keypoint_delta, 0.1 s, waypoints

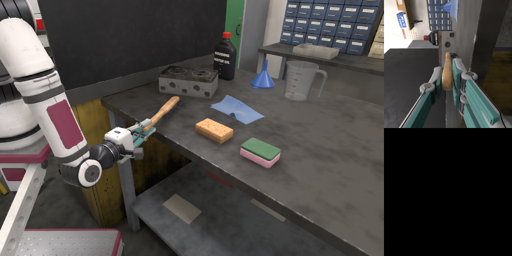R -137 384 661, 48 0 88, 0 100 0, 13. Camera 1281, 1 50 86, 100 -1 0

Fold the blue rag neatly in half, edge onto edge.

R500505501501506499501495500
